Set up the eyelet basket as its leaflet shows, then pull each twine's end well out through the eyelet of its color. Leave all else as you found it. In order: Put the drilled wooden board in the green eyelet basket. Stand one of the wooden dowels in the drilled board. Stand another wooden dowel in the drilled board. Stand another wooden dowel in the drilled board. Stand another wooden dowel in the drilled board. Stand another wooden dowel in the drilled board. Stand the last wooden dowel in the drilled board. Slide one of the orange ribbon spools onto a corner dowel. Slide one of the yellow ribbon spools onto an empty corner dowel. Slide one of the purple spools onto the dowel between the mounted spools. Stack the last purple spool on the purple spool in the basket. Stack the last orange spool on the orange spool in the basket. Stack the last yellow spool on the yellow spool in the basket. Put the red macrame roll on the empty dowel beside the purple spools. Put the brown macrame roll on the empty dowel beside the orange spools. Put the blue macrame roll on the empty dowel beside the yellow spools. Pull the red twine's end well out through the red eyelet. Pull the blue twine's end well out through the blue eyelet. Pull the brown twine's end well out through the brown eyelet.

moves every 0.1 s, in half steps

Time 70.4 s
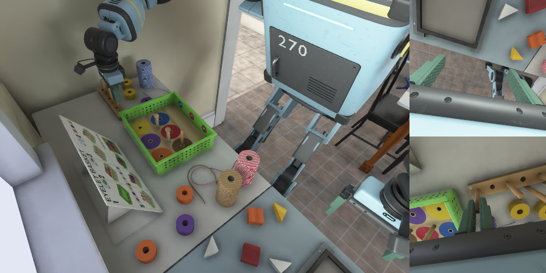C549 R430641414500600500442499581009e467564478 L586620290500600501432499574110e663576284

R513426486
R526422472
R540432456
R552454440e488488474
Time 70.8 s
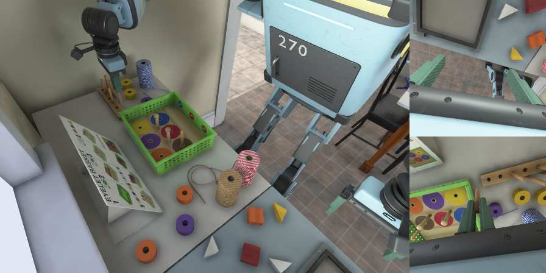C549 R437625406500600500442500581009e466560478 L586620290500600501432499574110e663576284

R561476433
R564492429
R565502426
R565508426
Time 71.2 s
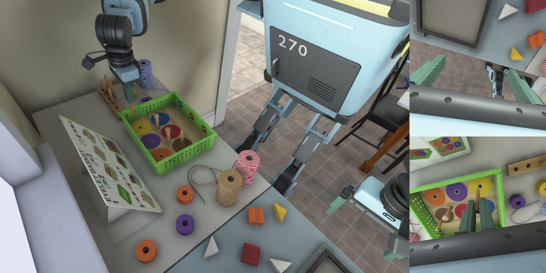C549 R451623390500600500442499581009e463562468 L586620290500600501432499574110e663576284

R566510425
R566510425
R566510428e495512432
R562510430
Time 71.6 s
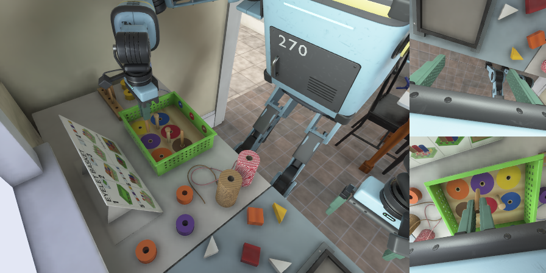C549 R466626374500600500441499581009e462566453 L586620290500600501432499574110e663576284

R559510432
R547510447499500498500
R532506467
R516502484
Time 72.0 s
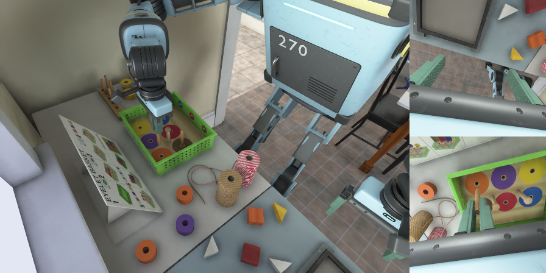C549 R475627364500600500441500581009e462569441 L586620290500600501432499574110e663576284

R504500495
hold
hold
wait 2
R500514500
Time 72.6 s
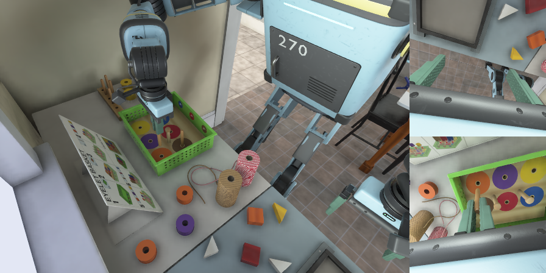C549 R475628364500600500442500581009e463569440 L586620290500600501432499574110e663576284

R500532500
R500544500
R500548500
R500542500
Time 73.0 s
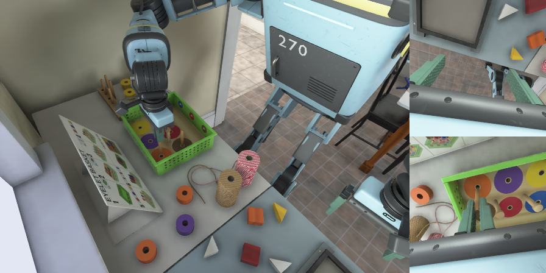C549 R475637364500600500442500581009e464573440 L586620290500600501432499574110e663576284

R499534498e504508498
R499524498
R500518500
R500518500
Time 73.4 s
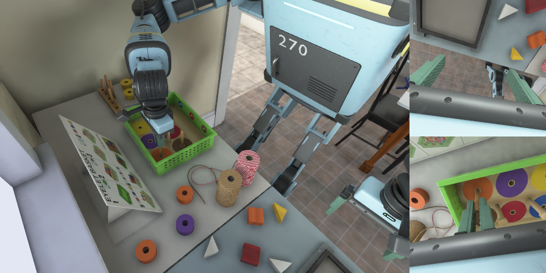C549 R475642364500600500441500581009e464575439 L586620290500600501432499574110e663575284

R500522500
R500526500
R500526500
R498518501
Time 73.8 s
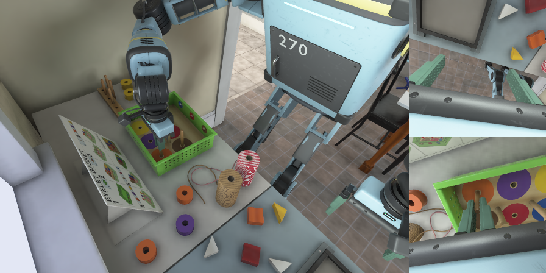C549 R475645364500600500441500581009e465577439 L587620291499600501432499574110e663575284

hold
hold
R498508501
R498504501500500500513
R498502501
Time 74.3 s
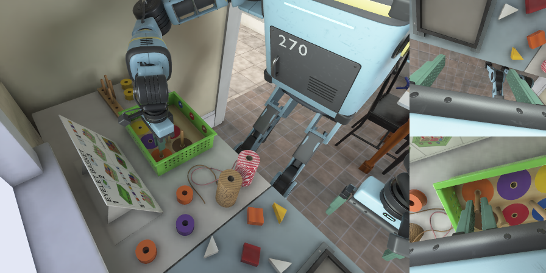C549 R475646364500600500441500581020e465577439 L586620290500600501432499574110e663575284

hold
hold
R500496500
R500478500
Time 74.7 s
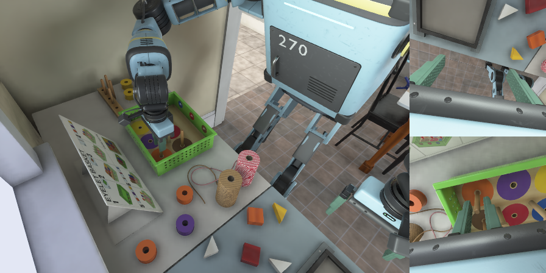C549 R475645364500600500441500581022e465577439 L586620290500600501432499574110e663575284

R497458504
R483450518
R468452538
R448470560e490470565
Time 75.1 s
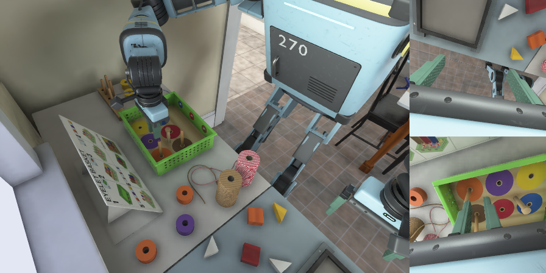C549 R470635370500600500441500581022e463572444 L586620290499600501432499574110e663575284

R435490576e495474578
R429502584500500500500e499480582
R429502584e504482579
R427500583e509480570
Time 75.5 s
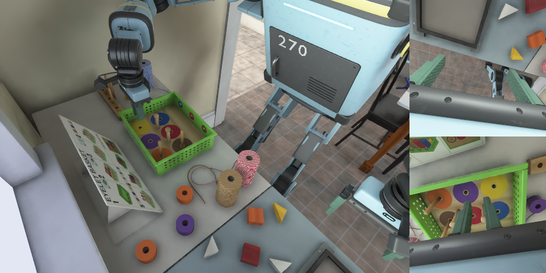C549 R454634388500600500441500581022e463567462 L586620290499600501432499574110e663576284

R426500581
R428502582
R429502584
R428500582
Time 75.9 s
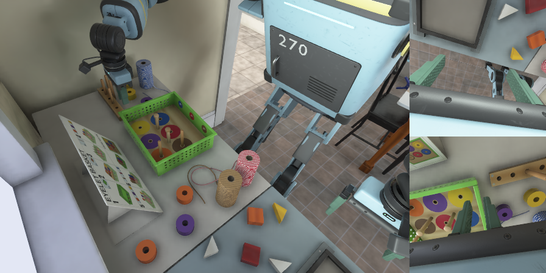C549 R438635407500600500441500581022e466563475 L586620290499600501432499574110e663575284

R428502582
R430500581
R433500577
R447502561
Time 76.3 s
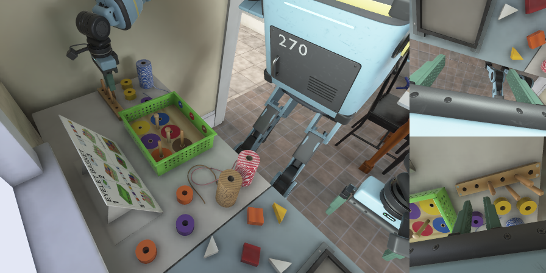C549 R423635424501600500442501581022e468561483 L586620290499600501432499574110e663575284

R464502542
R482498521
R494498506
hold
hold
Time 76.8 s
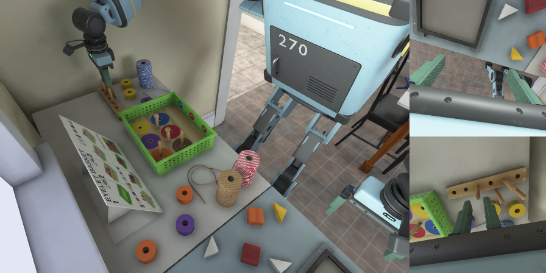C549 R419635428500600500442500581022e469561484 L586620290500600501432499574110e663575284

R500514500e499498498
R499528498e496502493
R497538499
R499540498
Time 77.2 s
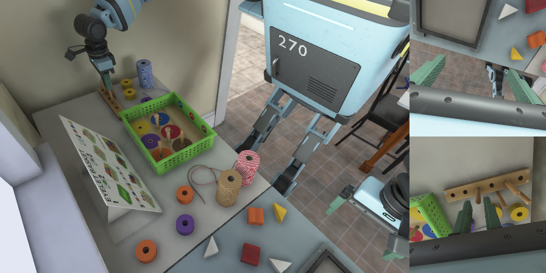C549 R419640428500600500441500581022e468562482 L586620291500600501432499574110e663576284

R500538500
R500532500
R501518502
hold
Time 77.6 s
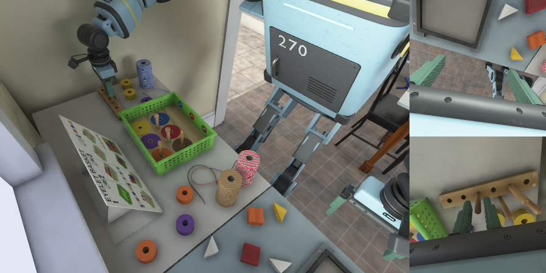C549 R419646428500600500442500581022e468564481 L586620290500600501432499574110e663576284

R500500500
R500500500500500500478
hold
hold
